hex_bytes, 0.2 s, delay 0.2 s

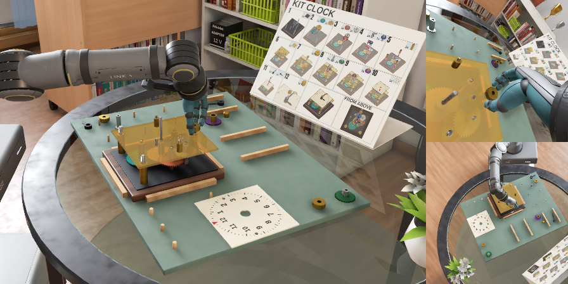R -23 548 1050, 1 100 -1, 32 0 95, 33, tips 12 16 104, 20 62 105, 6 62 105. Base. Camera 649, 1 49 87, 100 -3 0

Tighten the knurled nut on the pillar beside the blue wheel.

8057F87F98008008009D07FE8198008008008008007E47FF800800800
